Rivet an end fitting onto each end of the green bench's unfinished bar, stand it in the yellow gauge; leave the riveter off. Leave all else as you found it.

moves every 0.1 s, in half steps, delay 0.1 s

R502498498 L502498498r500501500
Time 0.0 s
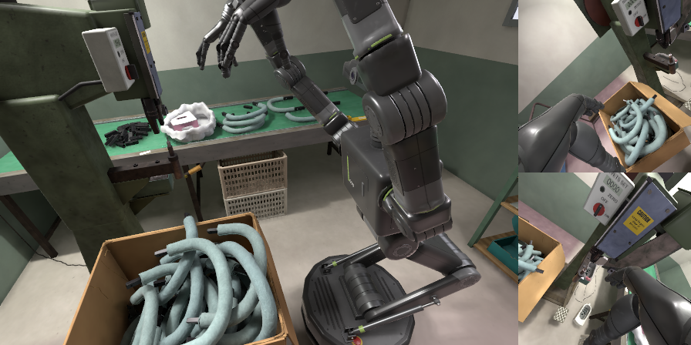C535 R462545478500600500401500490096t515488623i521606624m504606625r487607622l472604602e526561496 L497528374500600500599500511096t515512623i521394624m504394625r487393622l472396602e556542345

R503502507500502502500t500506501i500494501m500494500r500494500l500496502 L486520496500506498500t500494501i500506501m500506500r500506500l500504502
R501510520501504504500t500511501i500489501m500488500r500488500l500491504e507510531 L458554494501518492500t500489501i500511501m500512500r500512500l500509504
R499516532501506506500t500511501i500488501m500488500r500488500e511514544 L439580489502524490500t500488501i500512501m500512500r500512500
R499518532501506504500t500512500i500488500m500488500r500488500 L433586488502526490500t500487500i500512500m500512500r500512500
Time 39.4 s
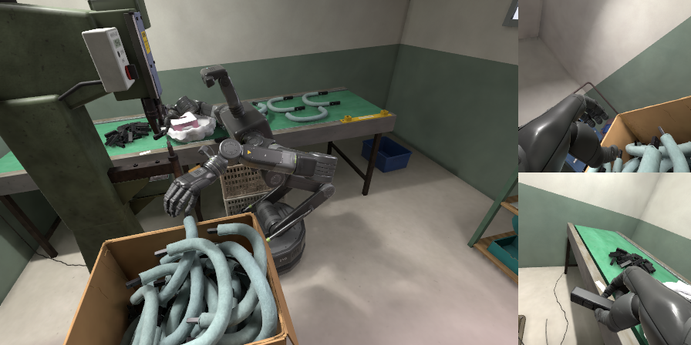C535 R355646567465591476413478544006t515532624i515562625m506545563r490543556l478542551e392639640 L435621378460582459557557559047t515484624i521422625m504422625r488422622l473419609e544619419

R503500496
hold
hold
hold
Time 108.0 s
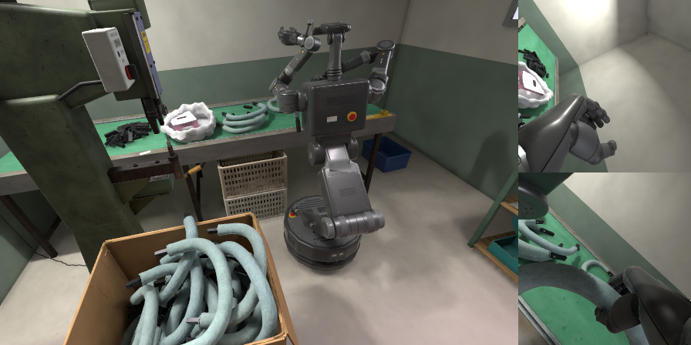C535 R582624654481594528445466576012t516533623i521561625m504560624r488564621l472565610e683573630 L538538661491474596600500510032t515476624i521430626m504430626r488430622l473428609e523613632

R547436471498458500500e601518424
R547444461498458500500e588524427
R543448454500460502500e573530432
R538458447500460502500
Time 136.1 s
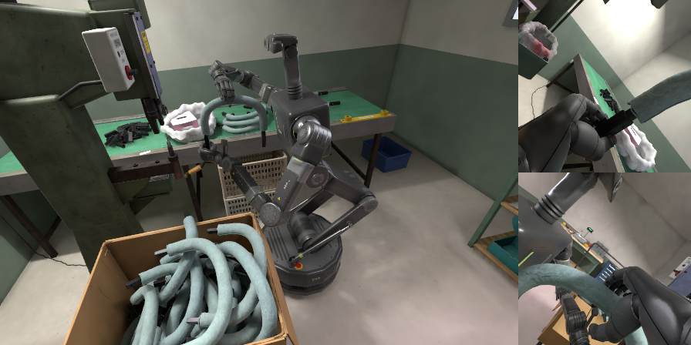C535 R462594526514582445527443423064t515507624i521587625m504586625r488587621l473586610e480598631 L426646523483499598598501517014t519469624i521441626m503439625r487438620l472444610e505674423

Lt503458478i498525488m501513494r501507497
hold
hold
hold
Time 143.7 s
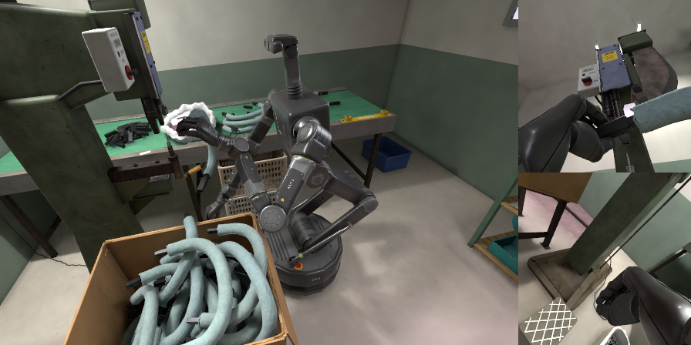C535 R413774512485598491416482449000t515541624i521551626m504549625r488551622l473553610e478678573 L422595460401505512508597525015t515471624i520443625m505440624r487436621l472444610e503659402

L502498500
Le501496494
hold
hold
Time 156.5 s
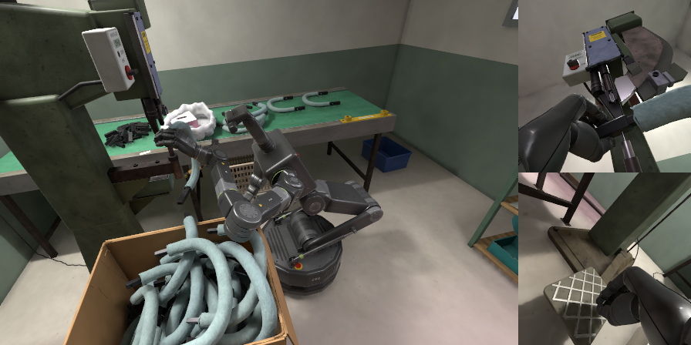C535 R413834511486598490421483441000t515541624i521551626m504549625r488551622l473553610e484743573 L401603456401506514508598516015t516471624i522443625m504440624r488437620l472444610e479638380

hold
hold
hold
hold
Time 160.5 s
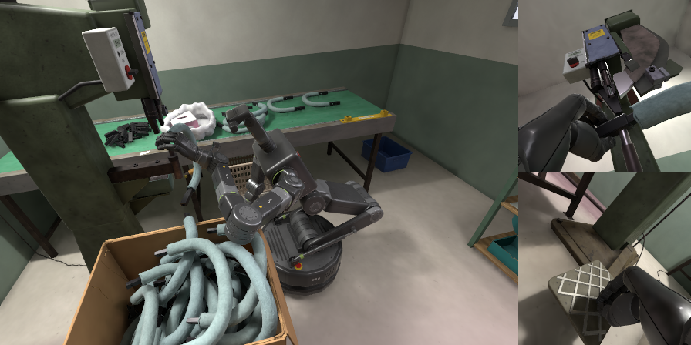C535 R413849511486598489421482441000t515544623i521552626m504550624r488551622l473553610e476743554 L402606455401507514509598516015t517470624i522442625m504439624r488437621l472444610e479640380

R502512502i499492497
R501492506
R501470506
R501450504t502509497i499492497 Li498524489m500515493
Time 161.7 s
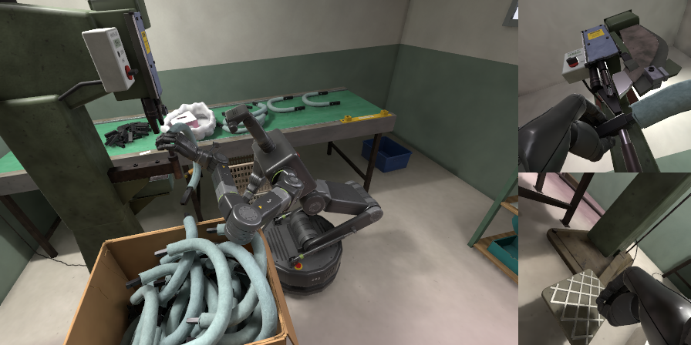C535 R413831511486598490421482441000t515543623i521551626m504549625r488551622l473553610e483742575 L401607456401507514509598515015t516470624i520441626m503439625r488437621l472444610e479640379

R502492500t501505498i499495498m500499499 L502488500
R502484500t501500500i500498499m500501500 L502480500
R502480500 L502476500
R502482500t500501500 L502478502t507456476i500523490r500506498
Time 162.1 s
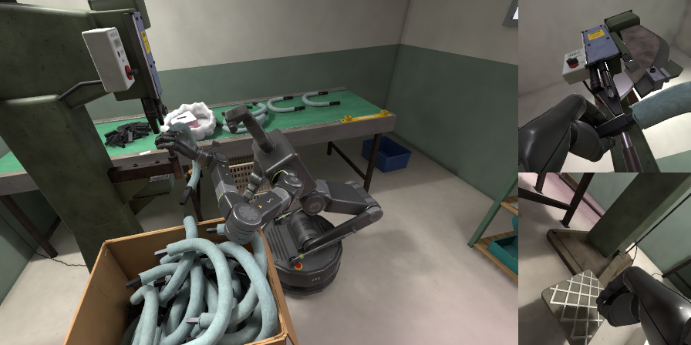C535 R413829511485598490421482441000t515542623i521551626m504549625r488551622l473553610e483741577 L401604456401507514509598515015t516470624i520441626m503439625r488437621l472444610e480639380

R502484500 L502478502e501486504
R502482500 L504478501
R502482502 L514480502
R502482500 L526484504
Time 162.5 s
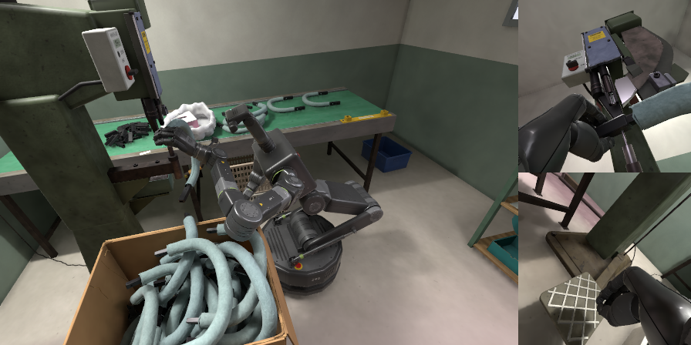C535 R413826511486598490421482441000t514542623i522551626m504550625r488551622l473553610e483740579 L402600456401507514509598515015t515470624i519441626m503439625r488437621l472444610e481636380

R500482500 L538484504
R500482500 L542486504
R500482500 L548488505e519486495
R502482500 L550488506
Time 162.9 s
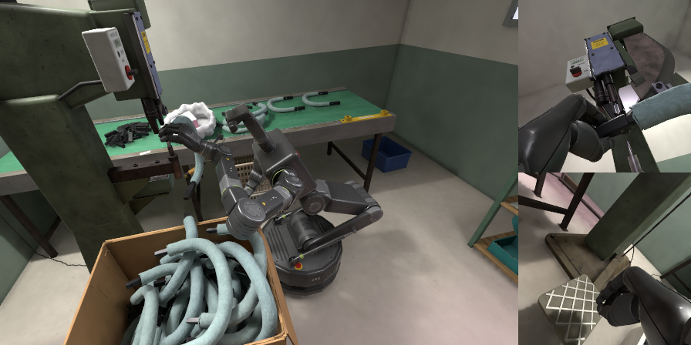C535 R413822511486598490421482441000t514542623i522551626m504550625r488551622l473553610e483739582 L410598456401507514509598515015t514470624i519441626m503439625r488437621l472444610e484634379

R502482500t501502499 L552488506
R500482500 L556488507
R500482500 L558490507
R500482500i499497499 L552492506e504500499
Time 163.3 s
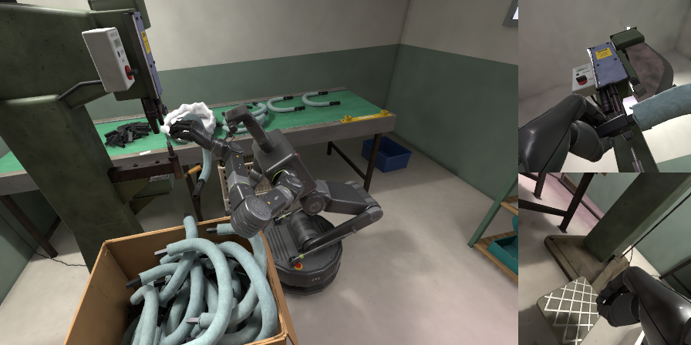C535 R413819511486598490421482441000t515542623i522551626m504550625r488551622l473553610e483739584 L421596457401507514509598516015t514470624i519441626m503439625r488437621l472444610e488631378

R500488500 L532492505e494506499
L512496502e494504501
Ri500497499
hold
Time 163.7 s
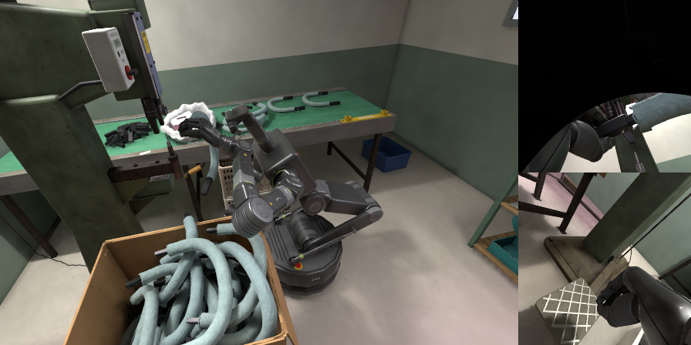C535 R413818511486598490421482441000t515542623i521551626m504550625r488551622l473553610e483738585 L425595458401507514509598515015t514470624i519441626m503439625r488437621l472444610e488632378

hold
hold
R500492500 L502498502
R498486500e500492498 L500500502e500498500
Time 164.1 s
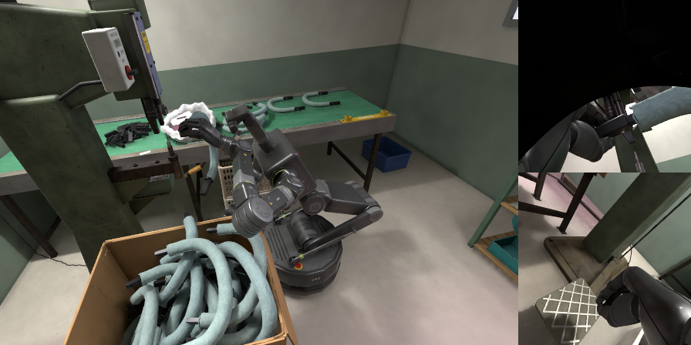C535 R413817511486598490421482441000t515542623i522551626m504550625r488551622l473553610e483738585 L425595458401507514509598515015t514470624i519441626m503439625r488437621l472444610e487632378

R498482500e503484492 Le502492498
R498478500500500502500t501502500i499497499e506476489 Le506488499
R500474500e506472487 Le506486499
R500470500e506466487 Le508484499
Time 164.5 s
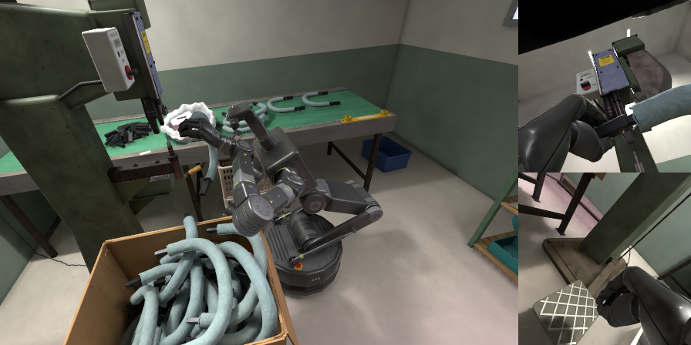C535 R412814511485598489421482441000t515541623i521551626m504550625r488551622l473553610e484734583 L425595458401507514509598515015t514470624i519441626m503439625r488437621l472444610e489629378

R500466500e504460486 L500500500e510482500
R500462502e504454486 Le510480500
R502460500i500497499e504450484 Le512478502
R500458500e503448482 L500500500e512474500
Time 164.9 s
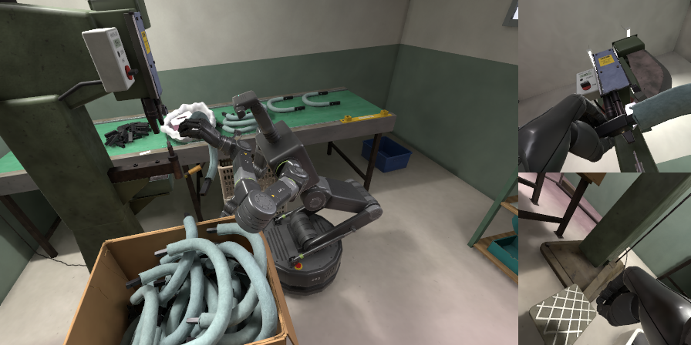C535 R412805511485598489421482441000t515542624i521551626m504550625r488551622l473553610e485725581 L425595458401507514509598515015t514470624i519441626m503439625r488437621l472444610e491624378

R500456500e502444484 Le514474502
R500454500e502444486 Le512474502
R504452501e502444488 L502500500e512476504
R504452501e502444488 Le512476504
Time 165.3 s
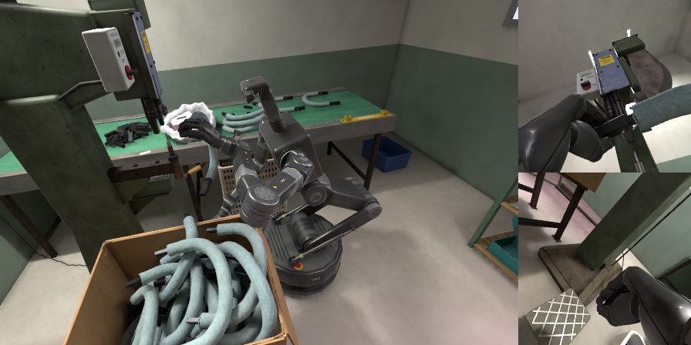C535 R412797511485598489421482441000t515542624i521551626m504550625r488551622l473553610e486713578 L425596458401507514509598515015t514470624i519441626m503439625r488437621l472444610e494619378

R502452500e502444488 Le512474504
R502454500e500446488 L502498502e511474506
R502454500e500444488 Le509474505
R502456500e500444486 L502496502e511472506
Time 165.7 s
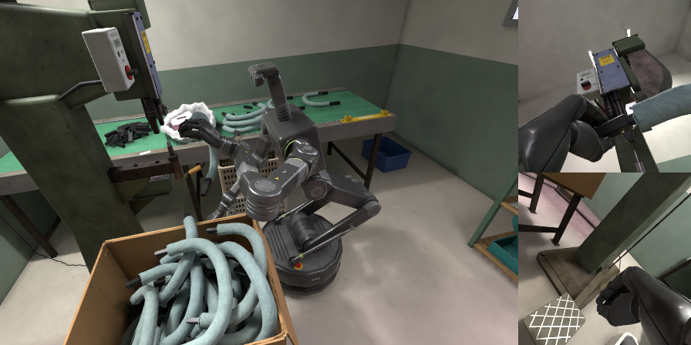C535 R412787511485598489421482441000t515542624i521551626m504550625r488551622l473553610e486702576 L425596458401507514509598516015t514470624i519441626m503439625r488437621l472444610e497614379

R502458502e498444486 Le511472508
R502462500e497446483 Le509472507
R502466500e495446481 L502496500e509472507
R502468500e497452483 Le507474507
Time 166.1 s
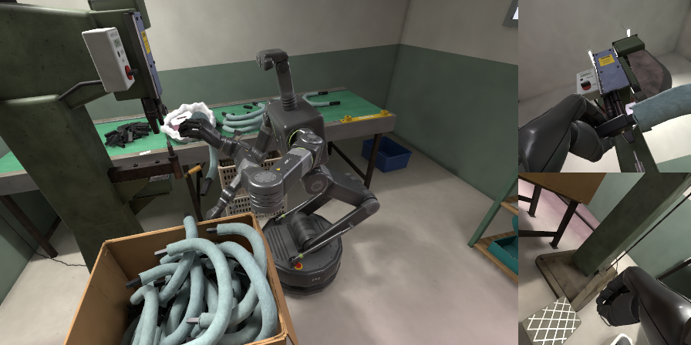C535 R413779511485598490421482441000t515542624i521551626m504550625r488551622l473553610e486691572 L425596458401507514509598516015t514470624i519441626m503439625r488437621l472444610e499608380

R502472502e498460488 Le505478507
R504476501e499470492 Le503484505
R502480502e499476496 L502496502e503488505
R502484500500500498500e499482496 Le501492504
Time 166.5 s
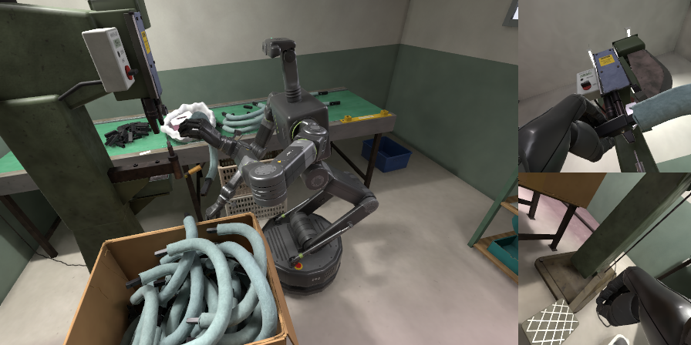C535 R413774511485598490421482441000t515542624i521551626m504550625r488551622l473553610e486684570 L425596458401507514509598516015t514470624i519442626m503439625r488437621l472444610e500604381

R502490500e499490496
Li501523489m502516492r499506498
hold
hold
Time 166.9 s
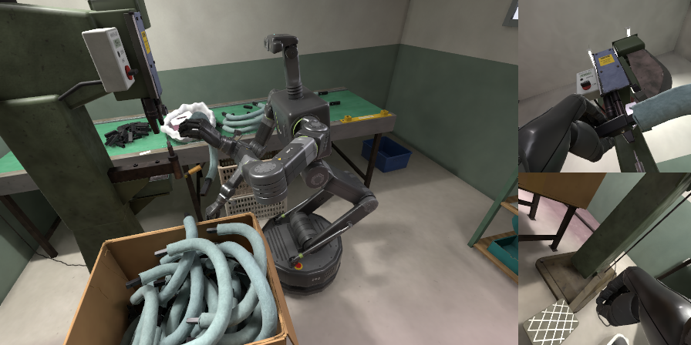C535 R413774511486598490421483441000t515542624i521551626m504550625r488551622l473553610e486683570 L425596458401507514509598516015t514470624i520442626m505439625r487437621l472444610e500604382

hold
Li499522490m500515493
hold
hold
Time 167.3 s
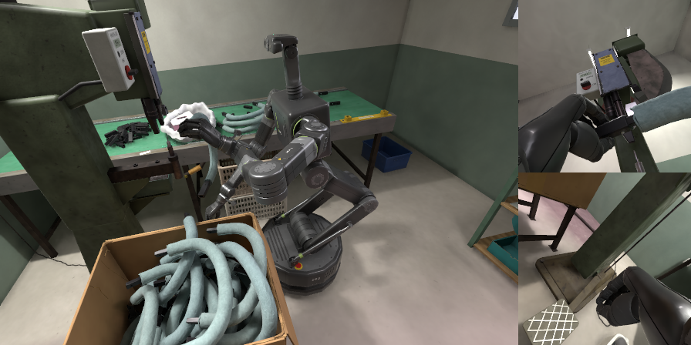C535 R413774511486598490421483441000t515542624i521551626m504550625r488551622l473553610e486683570 L425596458401507514509598516015t514470624i521442625m505439625r486436621l472444610e500603382

hold
hold
hold
hold
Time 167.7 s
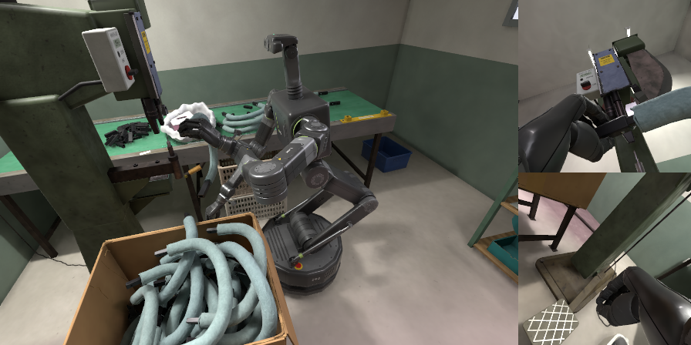C535 R413774511486598490421483441000t515542624i521551626m504550625r488551622l473553610e486683570 L425595458401507514509598516015t514470624i522442625m505439625r486436621l472444610e500603382

hold
hold
R470456512497502504500
R438414523495504509500
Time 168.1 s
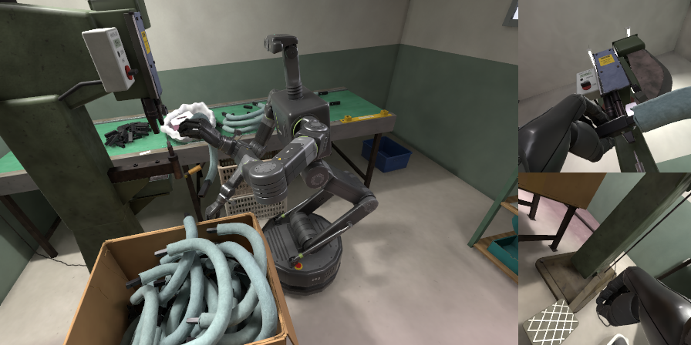C535 R413773511486598490421483441000t515542624i521551626m504550625r488551622l473553610e485682572 L425595458401507514509598516015t514470624i522442625m505439625r486436621l472444610e500603382

R420388530492504511500
R429390528493504509500 L504496501504500501500
R431386528493506509500 L504498501
R436388524493506509500 L504498499506498501500
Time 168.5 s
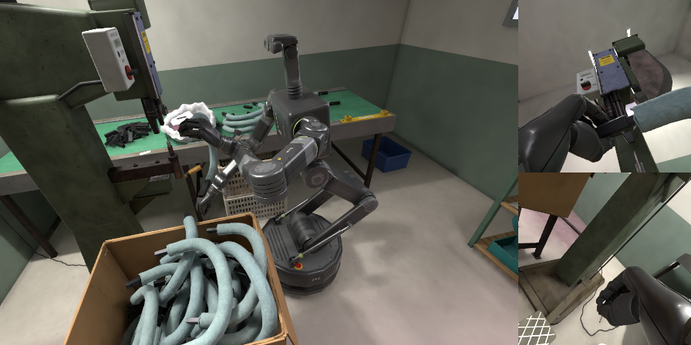C535 R396749517478596485420473446000t515542624i521551626m504550625r488551622l473553610e480676584 L425595458401507514509598516015t514470624i522442625m505439625r486436621l472444610e500604382

R440384523495504509500 L504500499506498499500
R446384520495504509500 L506502499506498499500
R457384520492504511500 L507502497508498499500
R461382518492504511500 L509502495510498502500
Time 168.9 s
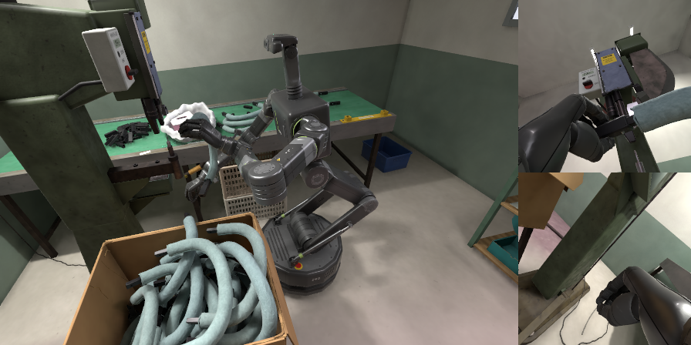C535 R385728521472594482421467449000t515542624i521551626m504550625r488551622l473553610e475670592 L426596457401507513509598519015t514470624i522442625m505439625r486436621l472444610e500605382

R469378516495504509500t500497500i500502500m500504501r499505501l499504500e478462537 L509504495512496502500
R472374514495502507500t500488501i501514502m500510501r500509500l499509500e474456536 L509506493514496500500
R476372512495500507500t500483501i501517500m500514500r500518500l500515500e474454535 L511508494516496500500
R476366512495500507500i500515499m500514499 L513510492518494501500
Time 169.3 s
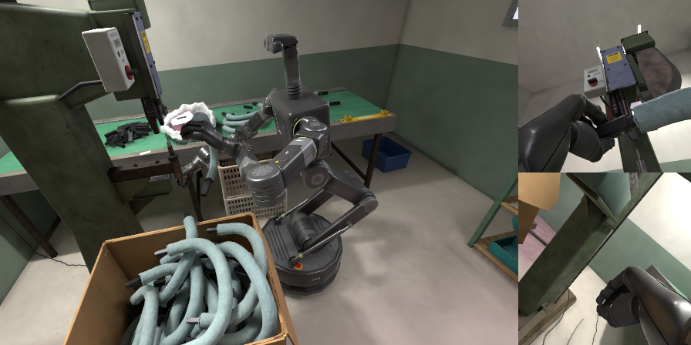C535 R378703524465591479422460452008t515535624i522559627m504556626r487558622l472559610e471662599 L427598456401505511508596527015t514470624i522442625m505439625r486436621l472444610e498608383

R478364513495500507500m500511500l500509500 L513510492520494501500
R478362513495500507500l500506500 L514512490522494501500t510456476r502508497
R482364511495498507500 L516514488524492502500
R484362510495498509500 L518514489524492502500
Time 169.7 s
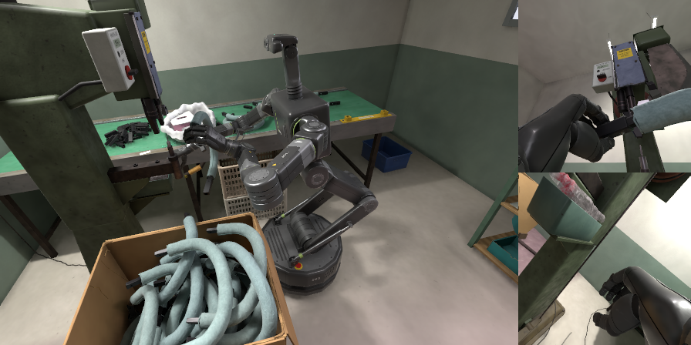C535 R373672527460588475425453454030t515524625i521570625m504570625r488570622l472572610e466652604 L430601454400503507505591541015t515470624i522442625m505439625r488435621l472444610e496613385

R484364510495500509500 L518514487526492502500e490544511
R487366508497500508500 L518516487528492502500e494560511
R491368507497500508500 L519518485530492503500e498566516
R493374505495500507500 L521516485530490503500e497566518
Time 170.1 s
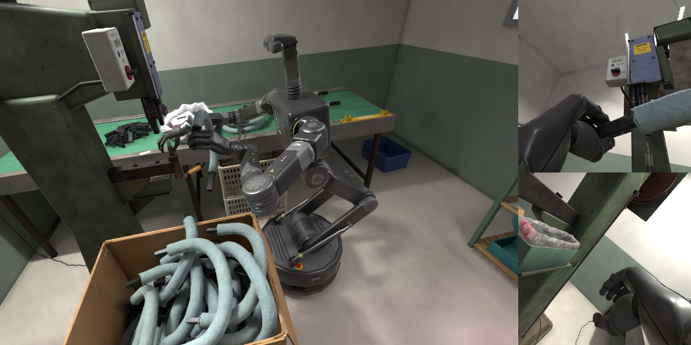C535 R369645528455585473428447455031t515524625i521570625m504570625r488570622l472573610e460642606 L433605451400501501501582557015t514470624i522443625m505439625r488435621l472444610e495623387

R495378505495500507500 L521518485530490503500e499564520
R499384504495500507500t500498500i500501500m500502500r500502500l500501500 L521520485530490501500e501564522
R510384502493502503500t500492500i500507500m500507500r500508500l500507500 L521518485530490503500e505564523
R520384499494504497500t500487500i500512500m500513500r500513500l501509500 L521518485532490503500e504566525
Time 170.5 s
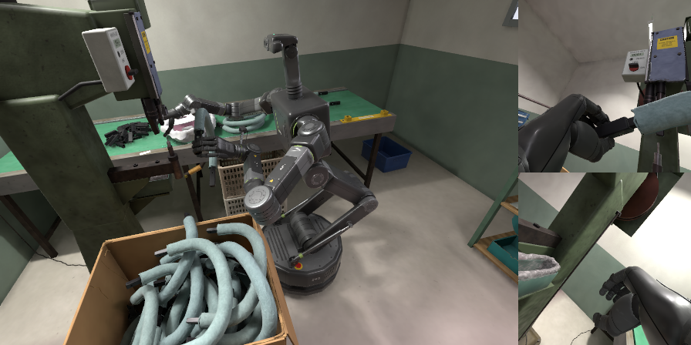C535 R369621529451582470430443458035t515522625i522572625m504572625r487573622l472575610e455633605 L437609447400500494496570572015t514471624i522443625m505439625r488435621l472444610e495636391

R537380498495506493500t500485500i499514500m500514500r500514500l501513500 L521518485532490503500e506564527
R554382494495506493500 L521518485530490503500t512455476e508560528
R570378493493506493500i500505500l500505499 L519516485530492503500e514562530
R580380492493506493500l500502499 L518516487528492502500e519564533
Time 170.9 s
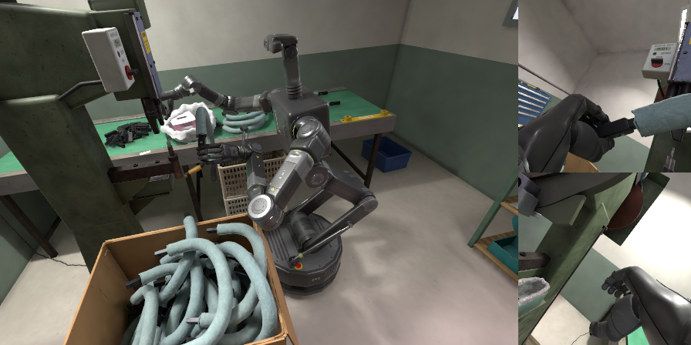C535 R379597528454583468425444463063t514508625i521586625m504586625r487587622l473588610e450622603 L441613444401501488490554584015t514471624i522443625m505439625r488434621l472444610e498649397

R588384491495504493500 L518516487528492502500e521562536
R595388490495504493500 L518514487526492502500e519558537
R597398489495506491500l499503499 L516514488524492502500e517552535
R597406487495506491500 L514512488524492504500t513455475e515546535
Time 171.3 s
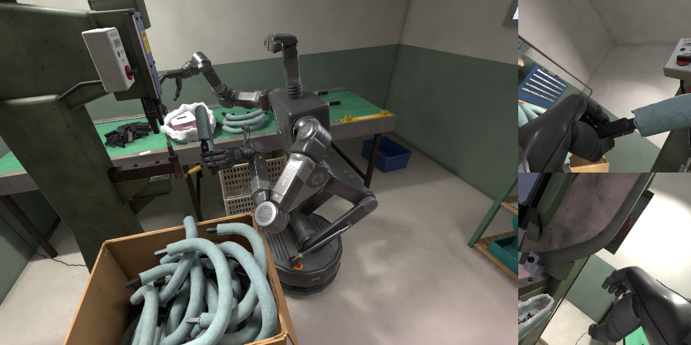C535 R395577527457584466422446468064t514507625i521586625m504586625r487587622l473586610e447608599 L444616441401502484486541590015t514471624i522443625m505439625r488434621l472444610e502661404

R592420484495504493500 L514510490522494503500e513538532
R588436483495504493500 L513508492520494503500e512536530
R578454482495506493500e500442484 L511506492518494503500e512528528
R568468480493506493500e510444500 L509506493516494502500e510524524
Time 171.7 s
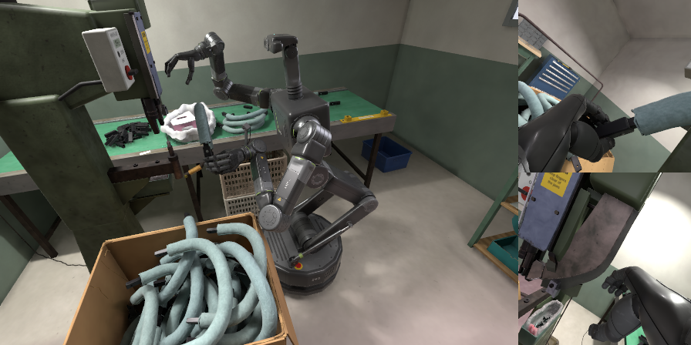C535 R413562524460584465418449473065t514507625i521586625m504586625r487587622l473585610e445594594 L446619439402503479481529594015t514471624i522443625m505439625r488435621l472444610e505667410

R558484477493504493500e513450506 L509506495514496502500e511522522
R551494473495504493500e514458504 L509506497514498500500e509522522
R548500467495504493500e510458498 L507502497512498502500e507522521
R547500461495504493500e511456494 L505502495510498502500e509520522
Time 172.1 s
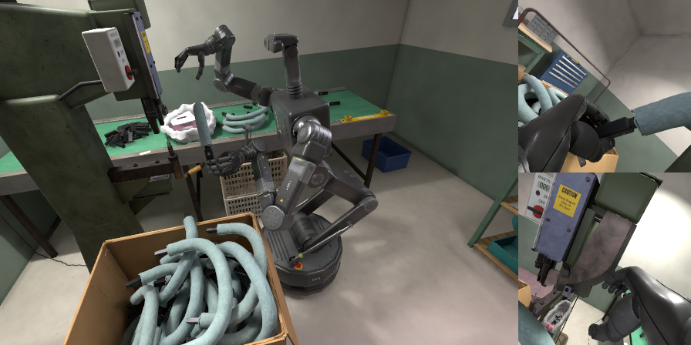C535 R426559517463585462414453479065t514507625i521586625m504586625r487587622l473585610e448585595 L447621438403505477479520596015t514471624i522443625m505439625r488435621l472444610e507671414

R545502456495504493500e514454490 L505500497e511518520
R544502452495504493500e511454483 L507498497506498501500e509518520
R542506450495504493500e511456479 Lt514455475e509516520
R538512447495504493500e508458475 L502500498e509516518
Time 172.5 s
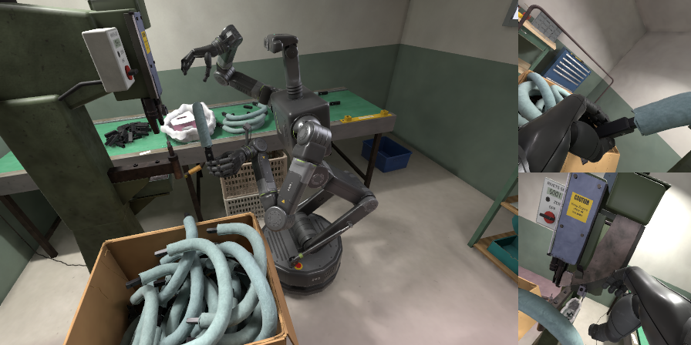C535 R433560509465585461412456483065t514507625i521586625m504586625r487587622l473585610e450576592 L448621437403505476478518596015t514471624i522443625m505439625r488435621l472444610e510675418

R535516445495506493500e510458473 Le509514518
R531518446495506493500e507464469 L502498500504500501500e509514518
R522510465e503480478 Le506508513
R510504485498500498500
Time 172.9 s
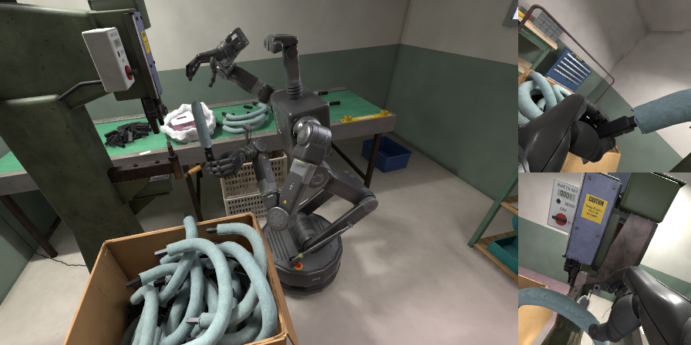C535 R440564498468585459409460488065t515507625i521586625m504586625r487587622l473585610e452568586 L448621437403505476478517596015t516471624i522443625m505439625r488436621l472444610e512677421

hold
hold
hold
hold
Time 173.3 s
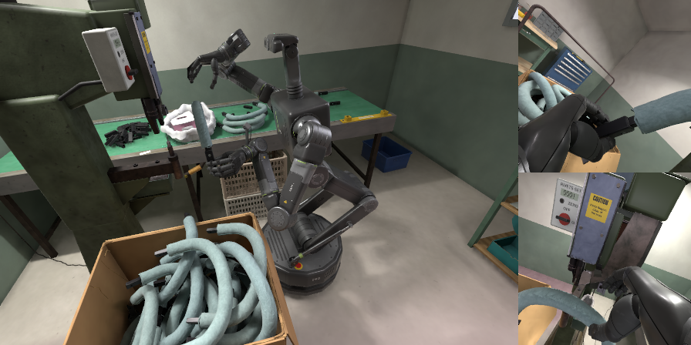C535 R440564497468585459409460488065t515507625i521586625m504586625r487587622l473585610e452569586 L448621437403505476477518596015t516471624i522443625m505439625r488436621l472444610e512677421

hold
R506496501
hold
hold
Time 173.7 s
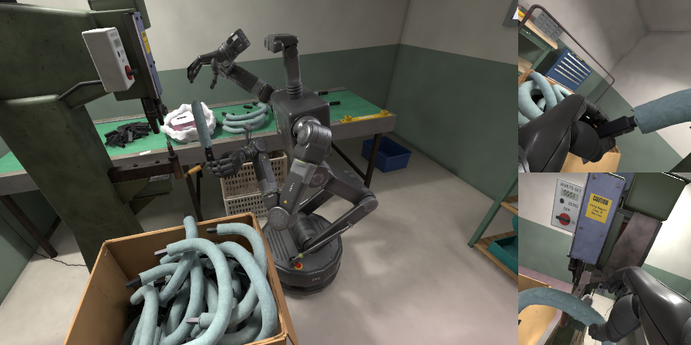C535 R440564498468585459409460488065t515507625i521586625m504586625r487587622l473585610e452568586 L448621437403505476478518596015t516471624i522443625m505439625r488436621l472444610e512677421

hold
R502498498
hold
hold
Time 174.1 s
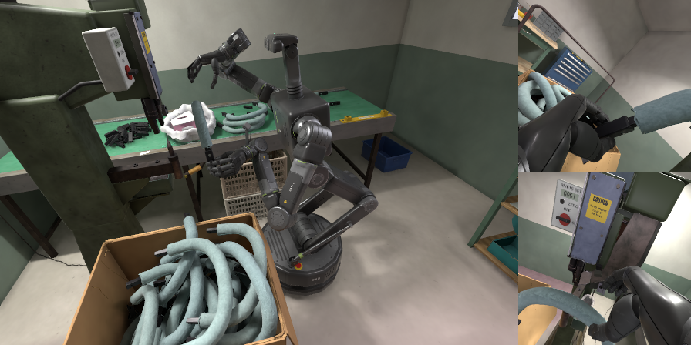C535 R440564497468585459409460488065t515507625i521586625m504586625r487587622l473585610e452568586 L448621437403505476478518596015t516471624i522443625m505439625r488436621l472444610e512677421

hold
hold
hold
hold
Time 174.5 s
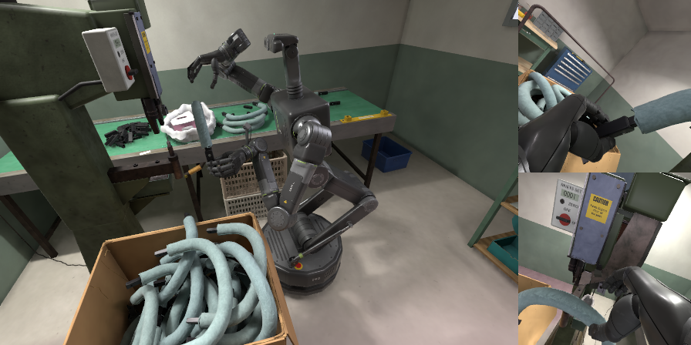C535 R440564497468585459409460488065t515507625i521586625m504586625r487587622l473585610e452568586 L448621437403505476478518596015t516471624i522443625m505439625r488436621l472444610e512677421

hold
hold
hold
hold
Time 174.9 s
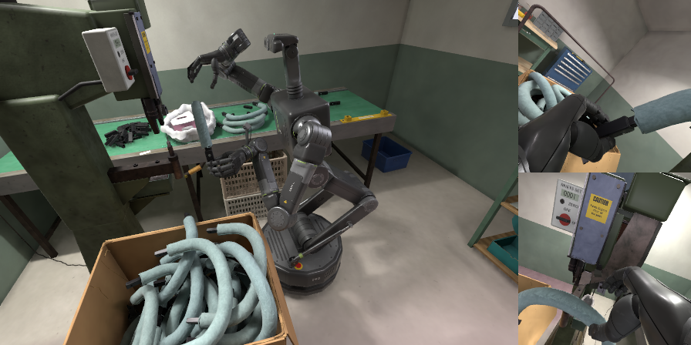C535 R440564497468585459409460488065t515507625i521586625m504586625r487587622l473585610e452568586 L448621437403505476478518596015t516471624i522443625m505439625r488436621l472444610e512677421

R491526495496500497500
R478554486495500493500t500502500i500497500m500497500r500498500l499503499
R471566481496502489500t501501500i500499500m500499500r500497500l499500499
R474560482496502489500t501506500i500496500m500498500l499500499
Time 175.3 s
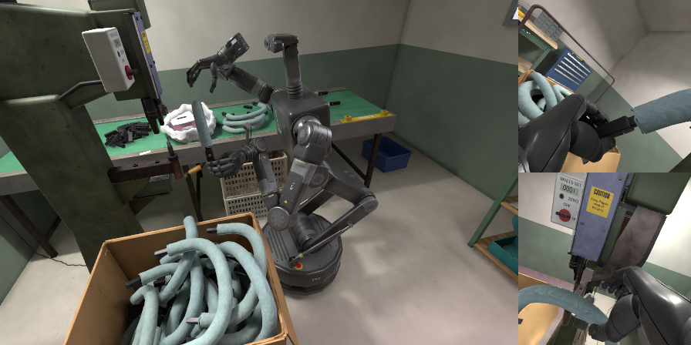C535 R436573495472586457407464489062t515508625i521585625m504584625r487585622l473584610e449574586 L448621437403505476478518596015t516471624i522443625m505439625r488436621l472444610e512677421

R481552481t500503500i500498500m500498500l499501499
R487542482t500504500i500497500l499503498
R491536482t500500499i499500500l499503498
R494532485i500501500l499503498e494512497
